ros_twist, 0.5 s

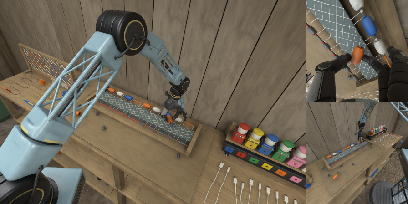R 624 -484 125, -1 4 -100, 42 -91 -4, 29, tips 0 -28 175, 30 95 176, 0 24 178, -30 96 176. Base. Camera -111 -324 878, 76 -4 -65, 1 -100 7

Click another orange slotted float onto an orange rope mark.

twist: {linear: {x: 0.020, y: -0.186, z: -0.003}, angular: {x: 0.00, y: 0.00, z: 1.04}}
gripper: {position: 0.014}
thumb: {thumb_x: 0.000, thumb_y: 0.000, thumb_z: 0.000}
index: {index_x: 0.000, index_y: 0.000, index_z: 0.000}
middle: {middle_x: 0.000, middle_y: 0.000, middle_z: 0.000}
ring: {ring_x: 0.000, ring_y: 0.000, ring_z: 0.000}
cmd_vel: {linear: {x: 0.000, y: 0.000}, angular: {z: 0.000}}
